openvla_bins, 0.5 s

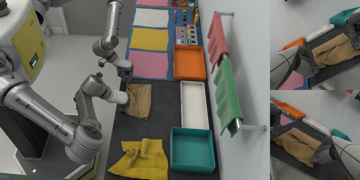R -56 80 1244, 9 54 84, 99 5 -14, 0, tips 17 44 136, 18 54 135, 7 48 68, -11 46 60. L -46 -49 1352, 7 74 66, -100 1 9, 0, tips 18 -45 133, 18 -58 135, 7 -49 68, -11 -47 60. Base. Camera 1036, 0 -64 -77

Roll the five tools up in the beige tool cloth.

134 127 123 128 128 128 1 126 111 132 125 143 134 128 127 135 128 127 134 135 125 124 128 128 128 0 128 127 128 128 128 128 128 128 128 128 128 128 128 128 128
